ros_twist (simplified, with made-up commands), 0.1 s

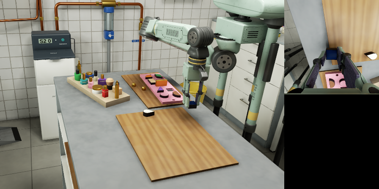R 503 231 77, 1 1 -100, 99 -14 1, 32. Base. Camera 1038 1103 545, -32 -85 -41, -94 33 5

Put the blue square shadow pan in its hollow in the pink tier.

twist: {linear: {x: -0.023, y: -0.228, z: 0.002}, angular: {x: 0.01, y: 0.03, z: 0.11}}
gripper: {position: 0.022}
cmd_vel: {linear: {x: 0.000, y: 0.000}, angular: {z: 0.00}}
